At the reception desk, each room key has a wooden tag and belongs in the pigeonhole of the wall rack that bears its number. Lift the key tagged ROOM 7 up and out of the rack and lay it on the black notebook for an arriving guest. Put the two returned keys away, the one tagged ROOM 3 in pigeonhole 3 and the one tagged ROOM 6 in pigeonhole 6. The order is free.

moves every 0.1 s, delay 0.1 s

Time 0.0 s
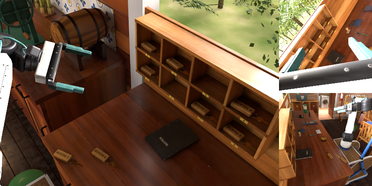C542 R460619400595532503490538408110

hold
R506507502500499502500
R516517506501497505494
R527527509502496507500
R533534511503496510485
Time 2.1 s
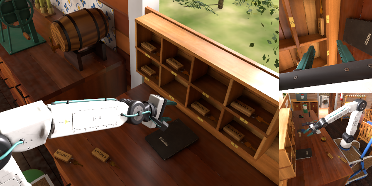C542 R532689426567552552471584454055

R534529510515504500500
R527523507512504499500
R516513504507502499500
R506505502
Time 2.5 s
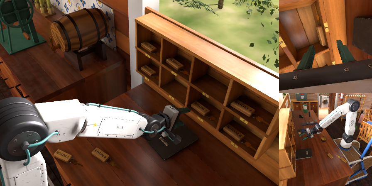C542 R545701430570542558468591473055

hold
hold
R502501501
R511505509
R521510517
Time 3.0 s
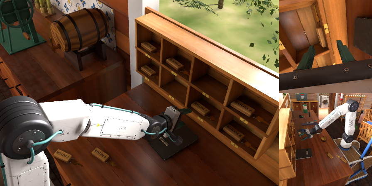C542 R546701430570541558469591474055

R528514523
R530514524
R526513522
R520510517
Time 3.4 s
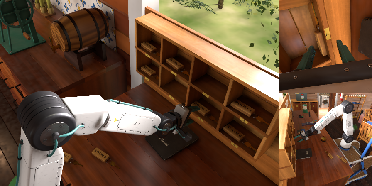C542 R557707439570541558469591474055

R513509511
R505508504
R497505498
R492503494
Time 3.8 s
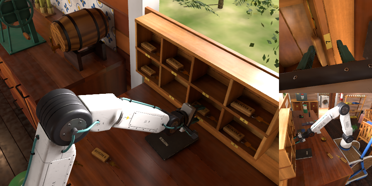C542 R564711444571540558469591474055

R490502491
R489502490
R489502491
R490501492500500501486
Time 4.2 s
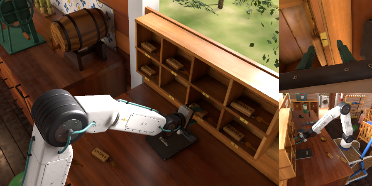C542 R560711441571540558469592474056

R494497495
R498492498499500501472
R500489500
R501488501500500500475
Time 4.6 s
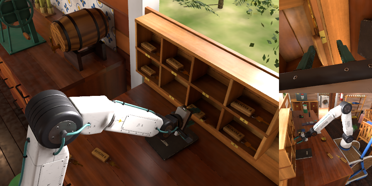C542 R558709439570541558469591474046

R503491502
R503491503
R501495502
R500498500
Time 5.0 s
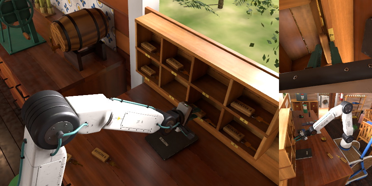C542 R559705440570541558469591474021

hold
R500500500500500500479
hold
hold
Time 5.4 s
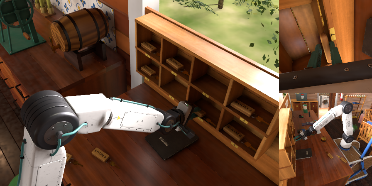C542 R559704440570541558469591474021

hold
hold
hold
hold
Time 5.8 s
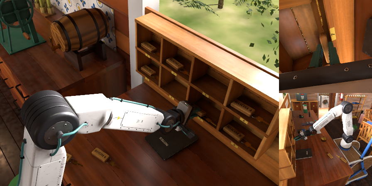C542 R559704440570540558469591474015

hold
R496490496
R490480492
R479480483
R471491477500501501500
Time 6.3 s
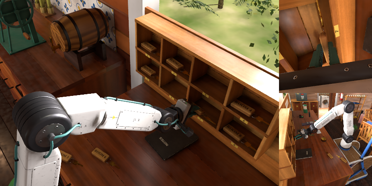C542 R556699438570541558469591474015

R468500479500502506500
R470509486499503511500
R479515497498505515500
R488517507498507517500
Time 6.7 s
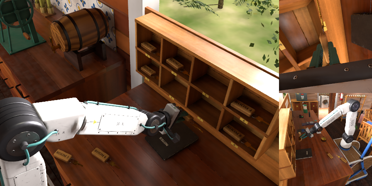C542 R542700430567549555457587475015

R493520511497509516500
R493519512497511515500
R494518511496513512500
R494518510494514511500
